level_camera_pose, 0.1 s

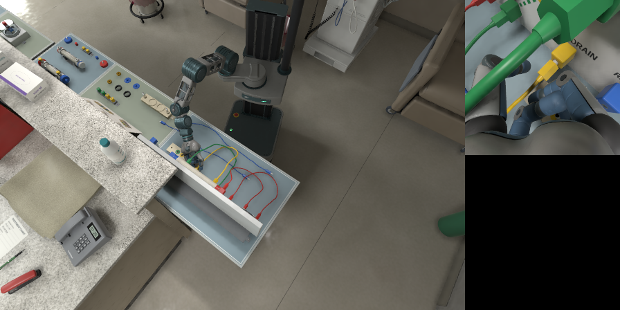R -246 1411 571, 20 67 -71, -74 58 34, 47, tips 0 -39 158, -16 0 125, 0 26 157, 23 0 95. Base. Camera 2247, -3 91 41, 100 3 0
R439853393520567429426558534047t500500500i500500500m500500500r500500500 B500500500

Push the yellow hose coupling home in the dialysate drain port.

R440852393511572431429554546047i496500496r501500503
